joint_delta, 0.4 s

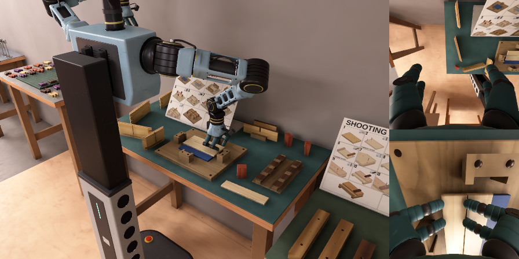R joints 74 51 -122 111 -121 54 73, 342 -214 27, 0 0 -100, -100 1 0, 28, tips 19 -22 108, 19 22 109, -19 22 109, -19 -22 109. L joints -1 115 19 109 120 -97 115, 384 376 460, 0 0 -100, 0 -100 0, 112, tips 19 66 131, 19 -66 131, -19 -66 131, -19 66 131. Torso joints 877. Base. Camera -592 -915 781, 65 58 -49, 65 -76 -4

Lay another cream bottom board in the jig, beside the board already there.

R497498500498498498501502t500498500i500501500m500501500r500498500 B500500500
